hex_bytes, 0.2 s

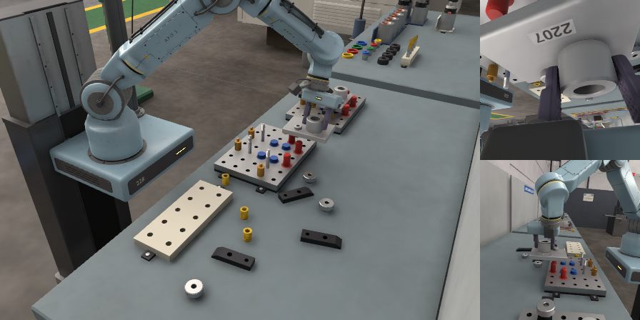R 192 534 1000, -20 94 -28, 81 0 -58, 47. Base. Camera 667, 0 56 83, 100 0 0

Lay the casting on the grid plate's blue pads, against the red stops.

7377467E16837F93E17A1800800800
